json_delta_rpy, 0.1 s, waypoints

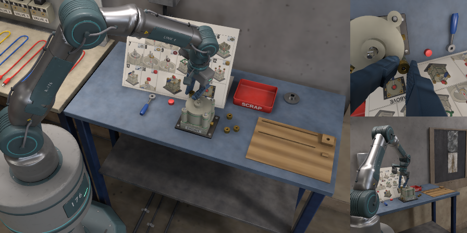R 434 414 110, -19 9 -98, -89 41 21, 19. Base. Camera 730 -508 1055, -24 62 -75, 94 35 -1

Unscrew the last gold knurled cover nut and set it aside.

{"arm": {"position": {"x": -1.4, "y": -6.3, "z": -0.5}, "rotation": {"roll": 0.0, "pitch": 0.1, "yaw": 30.2}, "grip": 0.00}, "base": {"forward": -0.1, "left": -0.5, "turn_left": 0.0}}
